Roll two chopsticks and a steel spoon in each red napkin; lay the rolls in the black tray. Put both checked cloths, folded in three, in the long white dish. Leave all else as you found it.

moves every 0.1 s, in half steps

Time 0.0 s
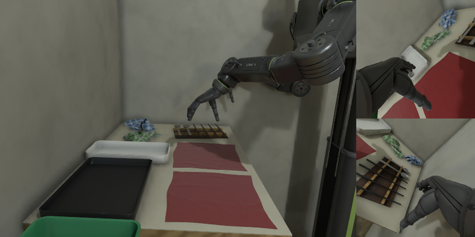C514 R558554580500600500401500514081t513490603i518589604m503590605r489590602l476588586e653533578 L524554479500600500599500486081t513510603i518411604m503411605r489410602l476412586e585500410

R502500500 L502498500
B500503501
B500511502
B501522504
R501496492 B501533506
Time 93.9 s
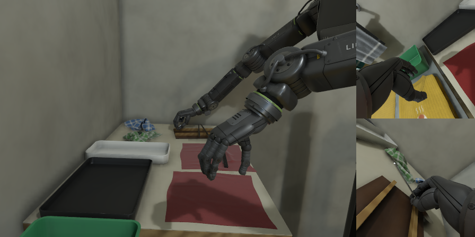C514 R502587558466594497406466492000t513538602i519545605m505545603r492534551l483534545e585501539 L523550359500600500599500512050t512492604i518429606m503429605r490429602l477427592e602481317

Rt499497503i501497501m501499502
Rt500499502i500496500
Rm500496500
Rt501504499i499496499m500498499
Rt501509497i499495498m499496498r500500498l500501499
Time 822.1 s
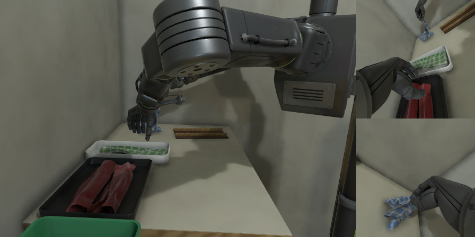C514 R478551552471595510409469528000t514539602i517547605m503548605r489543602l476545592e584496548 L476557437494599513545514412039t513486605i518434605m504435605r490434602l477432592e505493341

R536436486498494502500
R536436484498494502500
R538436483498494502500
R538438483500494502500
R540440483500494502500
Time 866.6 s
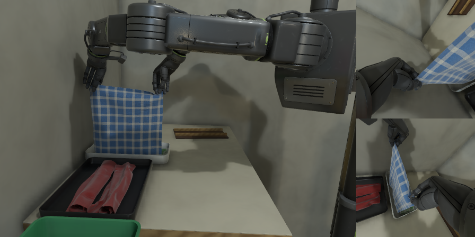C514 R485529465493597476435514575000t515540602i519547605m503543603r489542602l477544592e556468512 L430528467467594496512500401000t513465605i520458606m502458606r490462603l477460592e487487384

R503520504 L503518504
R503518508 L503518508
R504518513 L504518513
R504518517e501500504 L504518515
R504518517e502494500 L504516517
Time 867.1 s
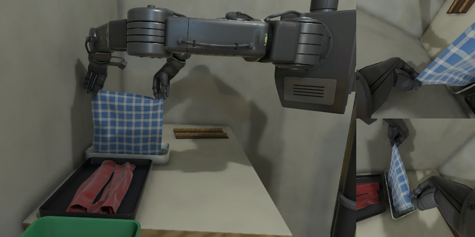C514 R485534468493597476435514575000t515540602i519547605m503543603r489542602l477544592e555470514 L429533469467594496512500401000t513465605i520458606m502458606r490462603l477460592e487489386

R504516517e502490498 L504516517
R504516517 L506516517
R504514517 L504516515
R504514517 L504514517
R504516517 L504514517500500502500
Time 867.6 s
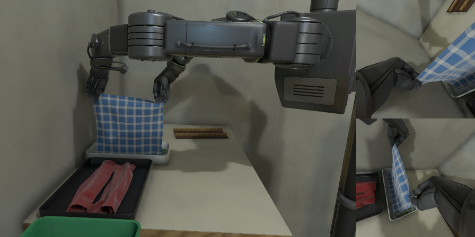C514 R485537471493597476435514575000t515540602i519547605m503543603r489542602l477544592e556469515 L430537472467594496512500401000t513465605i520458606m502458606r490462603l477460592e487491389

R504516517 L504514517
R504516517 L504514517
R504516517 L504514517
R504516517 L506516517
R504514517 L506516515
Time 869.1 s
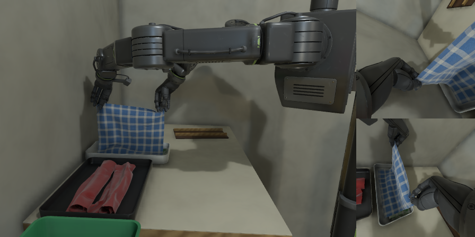C514 R485547480493597476435514575000t515540602i519547605m503543603r489542602l477544592e558476521 L430547482466594496512500401000t513465605i520458606m502458606r490462603l477460592e487496399

R503506508 L505506507
R503504506 L503504504
R503504504 L503502504
hold
hold
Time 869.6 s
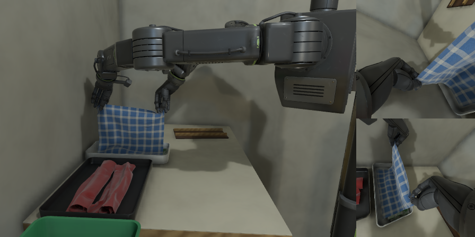C514 R485549481493597476435514575000t515540602i519547605m503543603r489542602l477544592e558477522 L430548483466594496512500401000t513465605i520458606m502458606r490462603l477460592e487496400

hold
R504500500 L504500500
R504502499 L504502499
R504504499 L504504499
R504506497 L502506496
R504508497 L502508496
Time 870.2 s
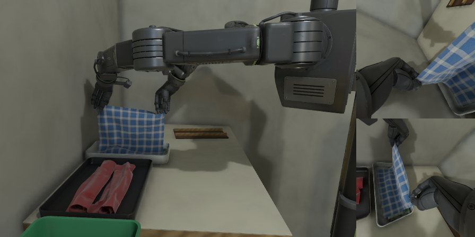C514 R485549481493597476435514575000t515540602i519547605m503543603r489542602l477544592e558477521 L430549483466594496512500401000t513465605i520458606m502458606r490462603l477460592e487497400

R505510495 L503508494
R503512494 L503510492
R503514492 L503512490
R503514490 L503514490
R503514490 L503514490
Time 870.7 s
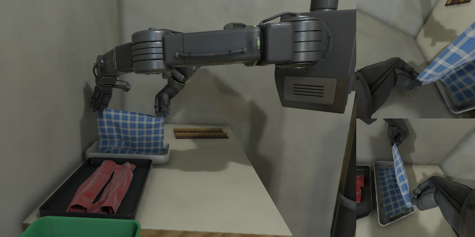C514 R485553479493597476435514575000t515540602i519547605m503543603r489542602l477544592e557479520 L430552481466594496512500401000t513465605i520458606m502458606r490462603l477460592e487498399

R503514490 L505514489
R503514488 L505514489
R503514488 L503514488
R503514488 L503514488
R503514488 L503512488
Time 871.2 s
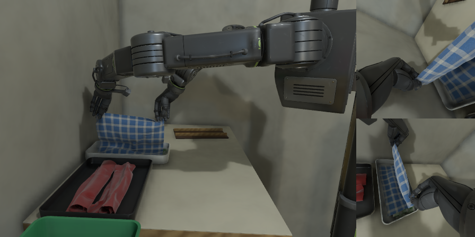C514 R485556477493597476435514575000t515540602i519547605m503543603r489542602l477544592e555482519 L430555479466594496512500401000t513465605i520458606m502458606r490462603l477460592e487500397

R503514488 L503512488
R503514488 L504512486e498502500
R503514488 L504514486
R503514488 L503512488
R503514488 L503514488
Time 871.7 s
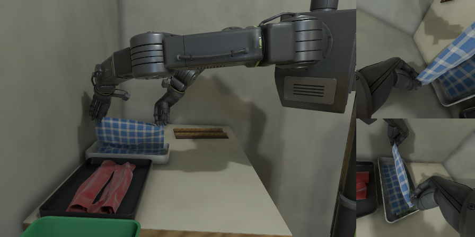C514 R485559474493597476435514575000t515540602i519547605m503543603r489542602l477544592e554484517 L430558476466594496512500401000t513465605i520458606m502458606r490462603l477460592e487500395

R503514488 L503514488
R503514488 L504512486
R503514488 L503512488
R503512488 L503512488
R503512488e493524491 L503514488
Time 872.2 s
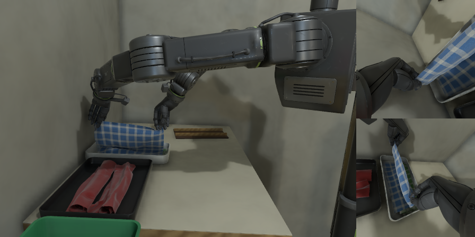C514 R485562472493597476435514575000t515540602i519547605m503543603r489542602l477544592e553486515 L430561473466594496512500401000t513465605i520458606m502458606r490462603l477460592e487502393

R503512488e495528493 L503514488
R503514488e495534495 L503512488
R501514488e497532496 L503512488
R501512488e497530496 L503510488e500506500
R503512490e499532496 L503510488e500506498
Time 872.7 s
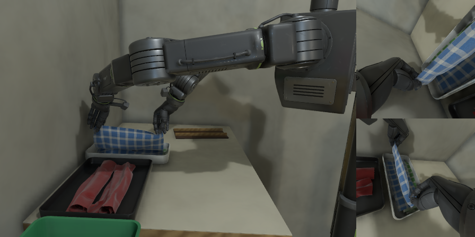C514 R485566469493597476435514575000t515540602i519547605m503543603r489542602l477544592e552492514 L430565471466594496512500401000t513465605i520458606m502458606r490462603l477460592e487503391

R503508492e500526498 L503506490
R505506495e498530498 L503506494
R505506495e500526498 L505504495
Re502528500 L504504497
hold
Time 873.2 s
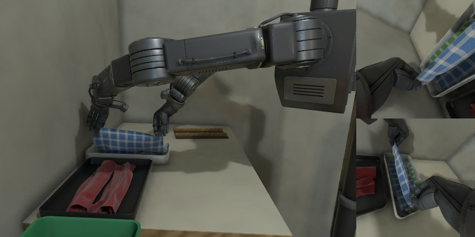C514 R485567468493597476435514575000t515540602i519547605m503543603r489542602l477544592e552497514 L429566469466594496512500401000t513465605i520458606m502458606r490462603l477460592e488504390

hold
hold
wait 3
R502502500 L504500500
R502504500502500500500e500516498 L504502500
R502506500e502526498 L504504500
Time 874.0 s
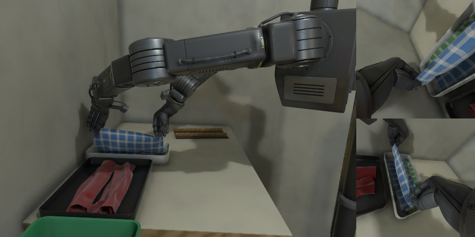C514 R485567468493597476435514575000t515540602i519547605m503543603r489542602l477544592e553499514 L430567469466594496512500401000t513465605i520458606m502458606r490462603l477460592e488504390

R504508500502502498500e502524498 L504506500
R504508502e500518496 L504508502
R503510504502500498500 L503510504
R501508506502498496500 L503508506
R503510510502498496500e500514498 L503506510
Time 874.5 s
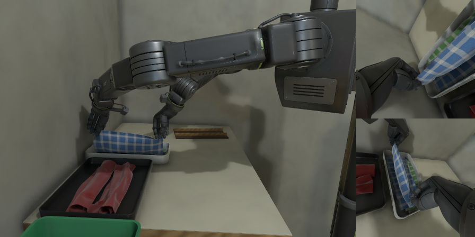C514 R485569468494597478436513576000t515540602i519547605m503543603r489542602l477544592e553502514 L430569470466594496512500401000t513465605i520458606m502458606r490462603l477460592e488505391

R502508514503498494500e502510500 L502506514
R504506519505498495500 L504504519
R504504521505498495500e498488500 L506504521
R504504521505498495500e498484500 L506504521
R504504521505496495500e500486502 L506506521
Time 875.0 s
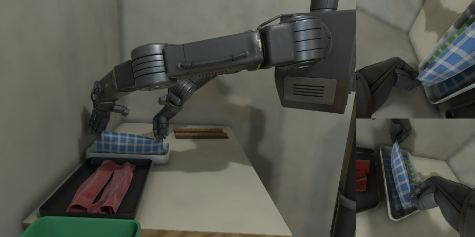C514 R485571472499598481435514575000t515540602i519547605m503543603r489542602l477544592e553502514 L430570474466594496512500401000t513465605i520458606m502458606r490462603l477460592e488506395

R504504521505496495500e498492500 L506506521
R504506521505498495500 L506508521
R504508519505498495500 L504508519
R504508519505498495500 L504508519
R504508517505496495500 L504508517
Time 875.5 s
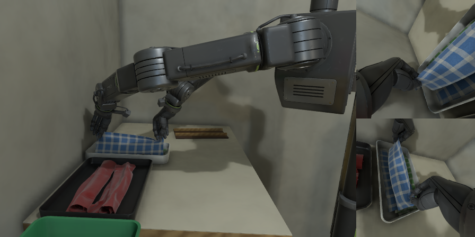C514 R485573476503599484434514574000t515540602i519547605m503543603r489542602l477544592e553501515 L430572478466594496512500401000t513465605i520458606m502458606r490462603l477460592e489508400

R504510517505496495500 L506508517
R504510517505498495500 L504510515
R504512517507498495500 L504512517
R502512514507498495500e502516496 L504512515
R503512512505498495500e502522496 L504512513
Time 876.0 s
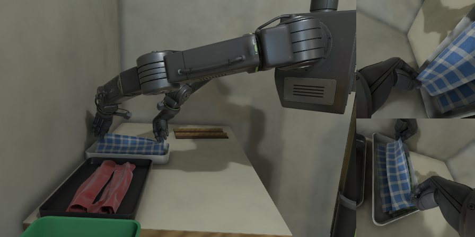C514 R485575479507599488433514573000t515540602i519547605m503543603r489542602l477544592e553502514 L430575481466594496512500401000t513465605i520458606m502458606r490462603l477460592e490510404

R503512508505498495500e504526497 L505512511
R503514508505498495500e503526494 L503514508
R503514506505498495500e499526490 L505514507
R503514506504498497500e501524492 L503514504
R503514504504498497500e503524492 L504514502
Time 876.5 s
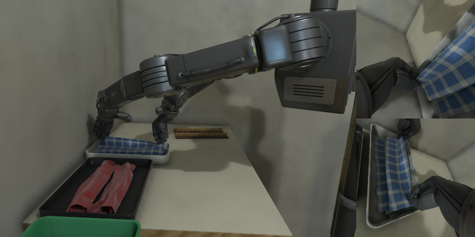C514 R485579482512599492433514573000t515540602i519547605m503543603r489542602l477544592e553507513 L430579483466594496512500401000t513465605i520458606m502458606r490462603l477460592e491513408

R504512502e501522492 L504512502
R504512502502498498500e503524494 L506510503
R504508502e501522494 L504508502
R504506500e504522497 L504504500
hold
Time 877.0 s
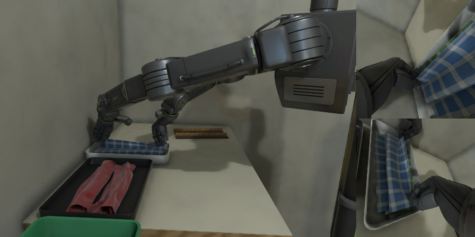C514 R485581482513599493432514572000t515540602i519547605m503543603r489542602l477544592e554512512 L430581484466594496512500401000t513465605i520458606m502458606r490462603l477460592e492514410

R504500500500500500500
L504498499
hold
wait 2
R504496499 L506494497
R502494496 L507492495
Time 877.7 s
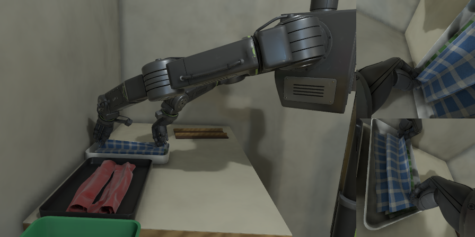C514 R485581482513599493432514572000t515540602i519547605m503543603r489542602l477544592e554513512 L430582484466594496512500401000t513465605i520458606m502458606r490462603l477460592e492514410

R503492492 L505490491
R501490490 L505488489
R501490488500500498500 L505490489
R501492488 L505490489
R503496490 L505494489
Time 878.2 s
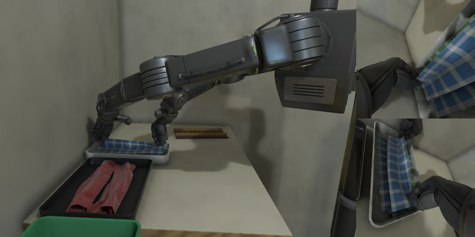C514 R485580480514599494432514572000t515540602i519547605m503543603r489542602l477544592e554512511 L430580482466594496512500401000t513465605i520458606m502458606r490462603l477460592e491513406

R503500490 L505496489
R503502490 L505500489
R503504490 L503502488
R503506492 L503504488
R503506494 L503504492
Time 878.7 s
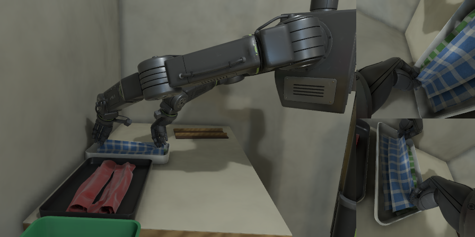C514 R485581478514599494432514572000t515540602i519547605m503543603r489542602l477544592e553513509 L430581479466594496512500401000t513465605i520458606m502458606r490462603l477460592e490513404

L505502495
hold
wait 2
R504498500
Rt500510495i498490496m500499500 L504498502t502480491i496512495m502508496r500499500l500499500
R504498502500498502500t499502499i498495498m500502501r500503500l499503500 L505500505500500502500t501490495i497506497m501502497r500495500l499496500
